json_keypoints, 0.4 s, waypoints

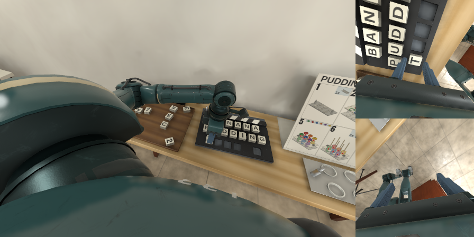R 307 -300 246, 0 1 -100, 0 -100 -1, 110. L 413 193 51, 0 2 -100, -87 -49 -1, 42. Base. Head 45 47. Camera 86 56 509, 48 48 -74, 70 -71 0
{"right": {"points": [306.8, -301.1, 366.0, 306.9, -235.3, 246.4, 306.9, -365.3, 245.6]}, "left": {"points": [413.7, 191.2, 171.4, 386.2, 178.1, 51.2, 440.4, 208.7, 51.6]}, "base": [0.0, 0.0, 0.000], "head": [0.782, 0.826]}

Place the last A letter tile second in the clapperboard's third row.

{"right": {"points": [306.7, -301.1, 366.0, 306.8, -235.3, 246.5, 306.8, -365.3, 245.6]}, "left": {"points": [404.6, 258.5, 201.3, 384.3, 236.3, 81.1, 422.9, 285.0, 81.6]}, "base": [-0.1, 0.0, 0.000]}
